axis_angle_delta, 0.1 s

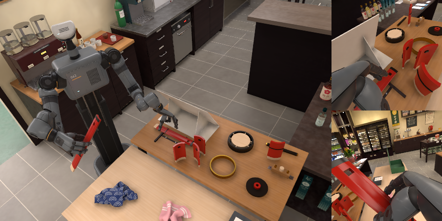R 628 -204 465, -1 74 -67, 100 0 -1, 23, tips 21 16 126, 26 70 127, 6 39 103, -15 69 123. L 586 274 189, 30 -34 -89, -18 -94 30, 96, tips 17 12 122, 29 -104 124, 6 -106 124, -13 -40 66. Base. Camera 1557 -249 1361, -64 35 -68, 57 82 -12

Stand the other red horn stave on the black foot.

right position: 0.0 0.0 0.0; gripper: 0.8; thumb: 0.0 1.6 -0.2; index: -0.1 -0.9 -0.1; middle: 0.0 0.2 0.2; ring: 0.1 -0.6 -0.1
left position: -0.7 1.9 -2.3; rotation: 0.43 0.64 0.63 14.2; thumb: 0.0 0.0 0.0; index: 0.1 -0.2 -0.1; middle: 0.0 0.0 0.0; ring: 0.0 0.0 0.0
base: 0.0 0.0 0.0
